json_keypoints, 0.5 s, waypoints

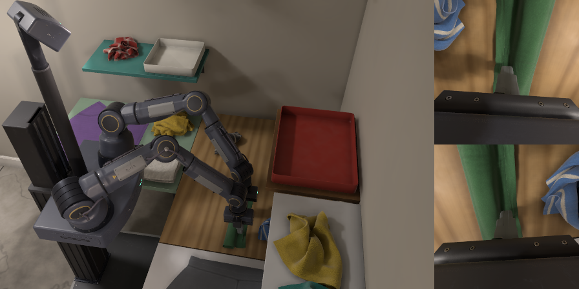R 595 -13 777, 8 -1 -100, 99 -6 8, 0. L 599 102 778, 7 0 -100, -100 6 -7, 0. Base. Camera 681 -927 2154, -13 70 -70, 99 16 -2
{"right": {"points": [585.0, -11.8, 896.9, 584.7, -11.9, 776.5, 604.6, -13.2, 778.1]}, "left": {"points": [589.9, 101.8, 897.8, 588.9, 102.2, 777.4, 608.8, 101.1, 778.9]}, "base": [0.0, 0.0, 0.000]}

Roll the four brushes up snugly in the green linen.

{"right": {"points": [587.6, -13.4, 884.9, 587.0, -13.6, 764.5, 606.9, -14.8, 766.1]}, "left": {"points": [592.2, 102.1, 883.8, 590.9, 102.6, 763.4, 610.8, 101.4, 764.8]}}
